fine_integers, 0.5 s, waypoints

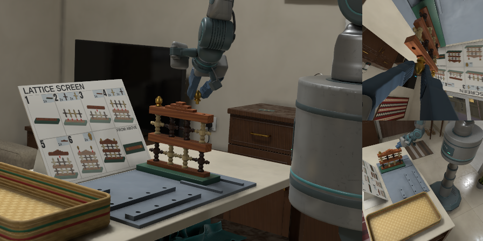R 556 -204 1130, 51 -53 -68, 72 69 0, 19. Base. Camera -258 1245 1329, 50 -85 -17, -86 -51 5
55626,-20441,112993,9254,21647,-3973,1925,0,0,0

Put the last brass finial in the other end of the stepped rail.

55037,-23854,110976,10553,21225,-4632,25,17,-20,-1
